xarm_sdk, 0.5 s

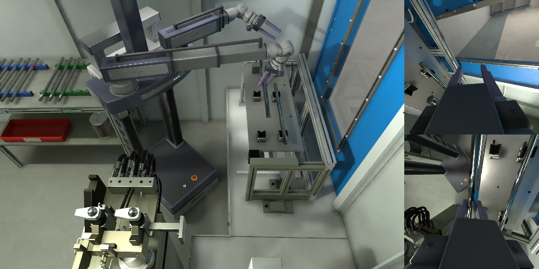R 462 412 267, -26 -26 -93, 66 66 -36, 22. L 321 675 382, 81 38 -45, 41 19 89, 44. Camera 1123 -561 1315, -48 38 -79, 68 73 -6
right.set_servo_cartesian([461.7, 412.1, 266.6, -158.8, 0.0, 135.1])
right.set_gripper_position(230)
left.set_servo_cartesian([321.3, 675.5, 381.8, 116.6, 0.1, 115.0])
left.set_gripper_position(464)

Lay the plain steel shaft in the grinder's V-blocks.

right.set_servo_cartesian([460.7, 411.9, 315.7, -160.4, 0.0, 135.1])
right.set_gripper_position(3)
left.set_servo_cartesian([321.3, 675.4, 428.3, 118.0, 0.2, 115.0])
